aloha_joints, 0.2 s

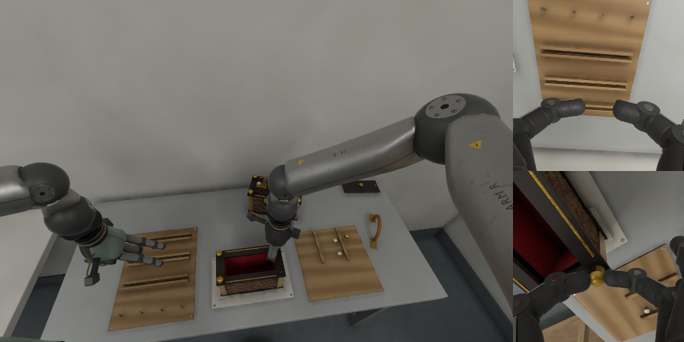R joints 93 5 -129 97 -52 -1 -164, 447 -24 129, 0 0 -100, 96 -27 0, 11, tips 0 -16 129, 23 77 145, 0 12 131, -23 89 140. L joints 99 81 -123 129 -70 -14 57, 335 383 202, 0 0 -100, -22 98 0, 25, tips 0 23 129, 23 -102 129, 0 -20 130, -23 -102 129. Torso joints 928. Base. Camera 133 10 828, 66 6 -75, 9 -100 0
[1.732, 1.412, -2.150, 2.245, -1.219, -0.239, 1.002, 0.20, 0.000, 0.023, 0.129, 0.023, -0.102, 0.129, 0.000, -0.020, 0.130, -0.023, -0.102, 0.129, 1.624, 0.096, -2.247, 1.694, -0.901, -0.025, -2.868, 0.09, 0.000, -0.016, 0.129, 0.023, 0.077, 0.145, 0.000, 0.012, 0.131, -0.023, 0.089, 0.140, 0.928, 0.000, 0.000, 0.000]

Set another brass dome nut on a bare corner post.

[1.732, 1.413, -2.150, 2.246, -1.220, -0.240, 1.002, 0.20, 0.000, 0.023, 0.129, 0.023, -0.102, 0.129, 0.000, -0.021, 0.130, -0.023, -0.102, 0.130, 1.639, 0.102, -2.239, 1.710, -0.909, -0.021, -2.860, 0.00, 0.000, -0.009, 0.125, 0.023, 0.077, 0.145, 0.000, -0.001, 0.122, -0.023, 0.090, 0.140, 0.928, 0.000, 0.000, 0.000]
